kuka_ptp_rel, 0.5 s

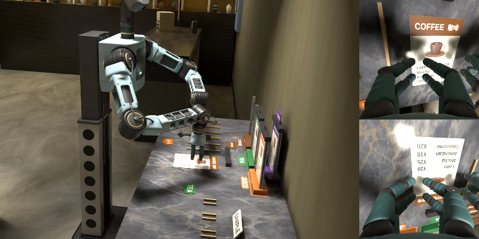R joints 22 41 -40 106 56 -87 -53, 417 -173 65, -2 23 -97, -6 97 23, 13, tips 19 -14 131, 19 15 131, -19 15 131, -19 -15 131. L joints 64 18 -94 92 -113 67 -10, 408 -39 66, 1 -22 -97, 7 -97 22, 14, tips 19 15 131, 19 -15 131, -19 -15 131, -19 15 131. Torso joints 731. Base. Camera 483 -1705 782, -9 94 -34, 99 12 5

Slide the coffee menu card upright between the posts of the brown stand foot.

R: PTP_REL {A1 -1.00, A2 -1.61, A3 -1.64, A4 -4.28, A5 -1.90, A6 3.78, A7 -1.93}
R: GRIP(13.3)
L: PTP_REL {A1 -2.59, A2 -1.56, A3 -1.36, A4 -4.68, A5 -1.38, A6 -3.23, A7 -1.88}
L: GRIP(13.9)
